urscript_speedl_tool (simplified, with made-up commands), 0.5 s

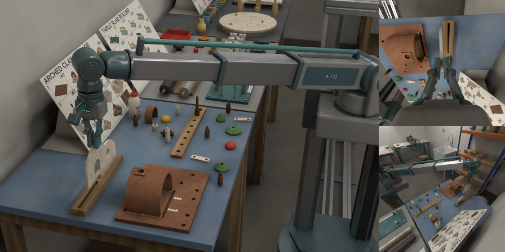R -259 737 1158, -3 100 0, -97 -3 26, 6. Base. Camera 942, 0 51 86, 100 0 0

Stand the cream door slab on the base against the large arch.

speedl(in_tool([-0.035, -0.212, -0.091, -0.16, 0.01, -0.02]), a=5)
rq_move(255)
set_base([0.000, 0.000, 0.000])
